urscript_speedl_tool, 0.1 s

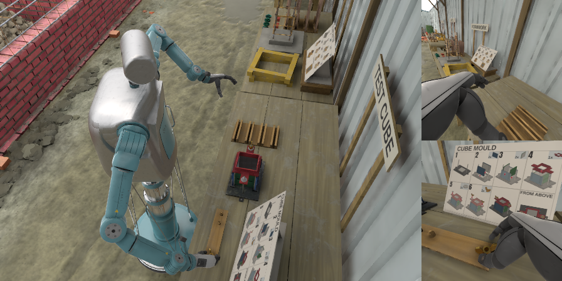R -29 1383 594, 18 79 59, 96 0 -29, 24, tips 16 20 124, 15 73 125, 6 44 74. L 78 1146 1449, 63 64 -44, -57 0 -82, 96, tips 15 26 115, 21 -119 116, 4 -120 117. Base. Camera 1421, -2 73 68, 100 2 0

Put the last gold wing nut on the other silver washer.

speedl(in_tool([-0.026, 0.000, 0.041, 0.00, 0.00, 0.00]), a=5) # right
rq_move(194) # right
set_thumb([0.000, 0.000, 0.000]) # right
set_index([0.000, 0.000, 0.000]) # right
set_middle([0.000, 0.000, 0.000]) # right
speedl(in_tool([0.000, 0.000, 0.000, 0.00, 0.00, 0.00]), a=5) # left
rq_move(0) # left
set_thumb([0.000, 0.000, 0.000]) # left
set_index([0.000, 0.000, 0.000]) # left
set_middle([0.000, 0.000, 0.000]) # left
set_base([0.000, 0.000, 0.00])
